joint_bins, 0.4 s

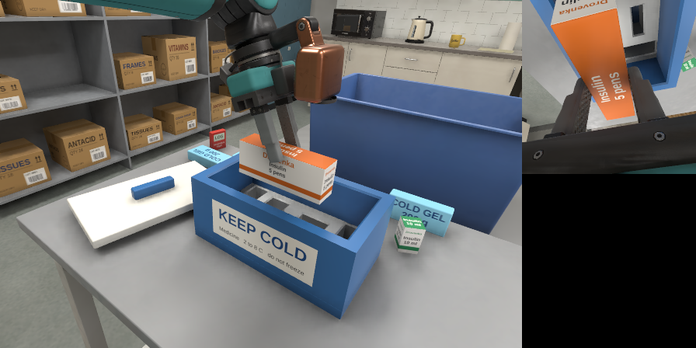R joints -1 -16 112 -24 84 91, 500 -81 206, 2 -40 -92, 100 5 0, 39. Camera 134 -327 399, 69 54 -48, 64 -77 4

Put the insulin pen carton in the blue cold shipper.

127 129 141 126 116 135 80
